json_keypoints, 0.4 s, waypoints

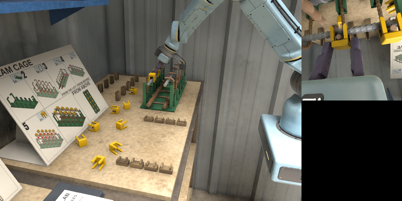R 628 -160 162, 50 -3 -86, 1 100 -3, 34. Base. Camera 376 880 468, 24 -89 -39, -97 -26 0
{"arm": {"points": [567.2, -156.6, 265.6, 627.4, -186.9, 162.7, 627.9, -133.1, 161.3]}, "base": [0.0, 0.0, 0.000]}

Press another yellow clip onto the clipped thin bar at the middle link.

{"arm": {"points": [566.7, -144.0, 308.1, 624.7, -178.4, 204.8, 622.4, -121.8, 200.3]}}
